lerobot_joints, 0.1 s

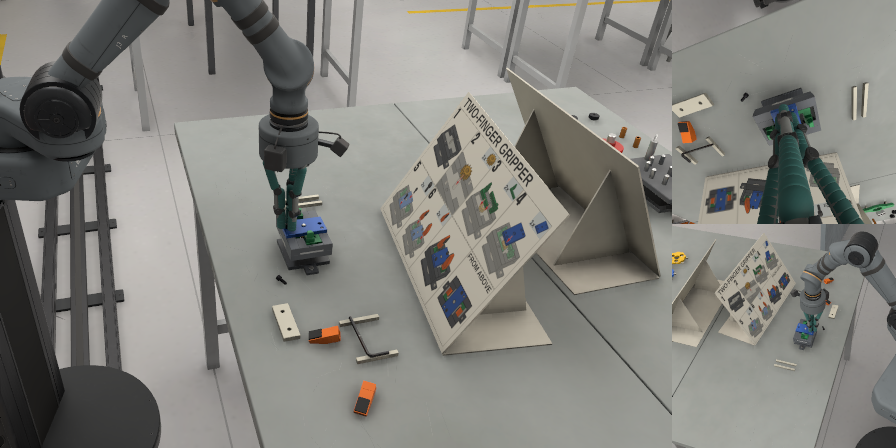R joints 39 -48 32 112 -11 41 137, 528 -42 78, 1 -1 -100, -67 74 -1, 8. Torso joints 792. Base. Camera 571 -1046 777, 4 82 -57, 100 -1 6
{"j1.pos": 38.8, "j2.pos": -48.3, "j3.pos": 32.5, "j4.pos": 111.9, "j5.pos": -11.2, "j6.pos": 41.0, "j7.pos": 137.4, "grip.pos": 6, "t1.pos": 791.6, "forward.pos": 0.0, "left.pos": 0.0, "turn_left.pos": 0.0}

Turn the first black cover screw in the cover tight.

{"j1.pos": 38.8, "j2.pos": -48.3, "j3.pos": 32.4, "j4.pos": 111.9, "j5.pos": -11.2, "j6.pos": 41.0, "j7.pos": 137.3, "grip.pos": 14, "t1.pos": 791.5, "forward.pos": -0.1, "left.pos": 0.2, "turn_left.pos": 0.0}
